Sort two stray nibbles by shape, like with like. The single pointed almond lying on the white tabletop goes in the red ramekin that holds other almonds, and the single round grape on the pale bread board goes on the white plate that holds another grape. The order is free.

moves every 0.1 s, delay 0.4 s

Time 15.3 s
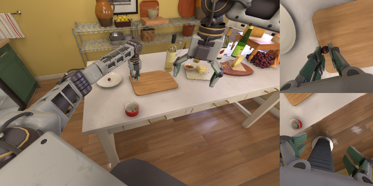C543 R550562337500600500588500452112e614519260 L489628429499600505594499535021e431577344

L448504501
L454508500499500500500
L468513500
L483513499
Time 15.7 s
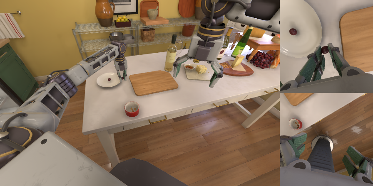C543 R550562337500600500588500452112e614519260 L463629431500600502594500535021e414576339

L494507498500500500500
L499500499
hold
L500498498
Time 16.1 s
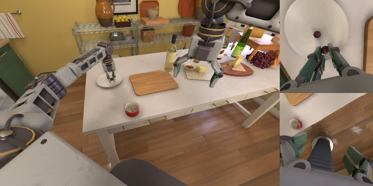C543 R550562337500600500588500452112e615519260 L446634431500600500593500535021e409577336

hold
hold
L500500500
L499504503
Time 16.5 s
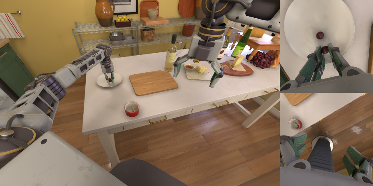C543 R550562337500600500588500452112e614519260 L444635431500600500593500536021e408577336

L499507503
L500506501
L501504500
hold
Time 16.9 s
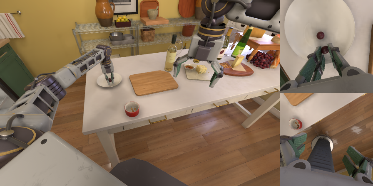C543 R550562337500600500588500452112e614519260 L444636432500600500593500536021e410577337

L500498498
hold
hold
hold
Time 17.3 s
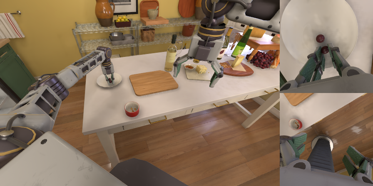C543 R550562337500600500588500452112e614519260 L444639433500600500593500536021e411578337

hold
L501497498
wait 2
L500498498500500500512
hold
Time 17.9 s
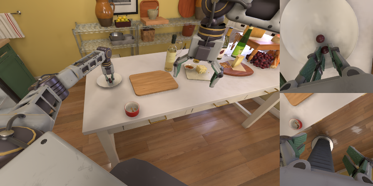C543 R550562337500600500588500452112e614519260 L444639433500600500593500535021e411578337

hold
hold
hold
L500492498
L500484498
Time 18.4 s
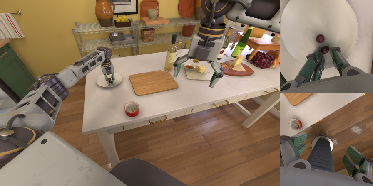C543 R550562337500600500588500452112e614519260 L444639433500600500593500536033e411578337

L500473497e500490504
L501463496500500500540
L500456491500500500540
L501452483500500500540
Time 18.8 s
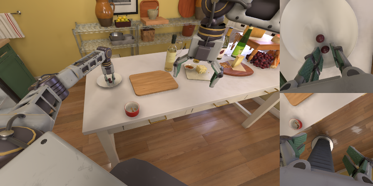C543 R550562337500600500588500452112e614519260 L444638433500600500594500535033e411578337

L500453474500500500540
L500459465500500500540
L500468466499500500532
L500477473
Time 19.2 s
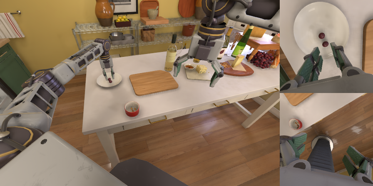C543 R550562337500600500588500452112e614519260 L444621431500600501593500536052e405571336

L501487483
L501495492
hold
hold
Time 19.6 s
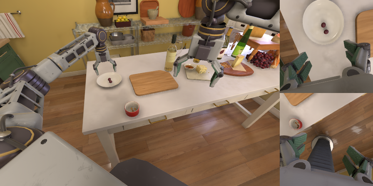C543 R550562338500600500588500452112e614519261 L444606418500600501593499536112e395567331

hold
hold
hold
hold
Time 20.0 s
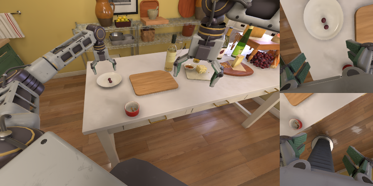C543 R550562338500600499588500452112e614519260 L444604416500600500593500536112e394567330

hold
hold
hold
hold
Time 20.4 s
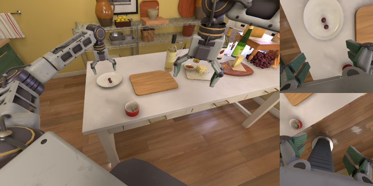C543 R550562338500600500588500452112e614519260 L444604416500600500593500536112e394567330

hold
hold
hold
hold
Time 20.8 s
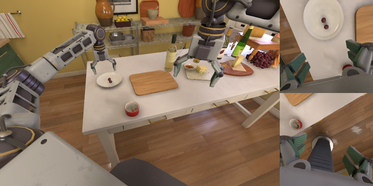C543 R550562338500600500588500452112e614519260 L444604416500600500593500536112e394567330

hold
hold
hold
hold
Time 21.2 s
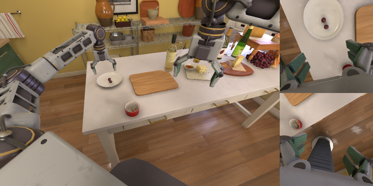C543 R550562338500600500588500452112e614519260 L444604416500600500593500536112e394567330

done
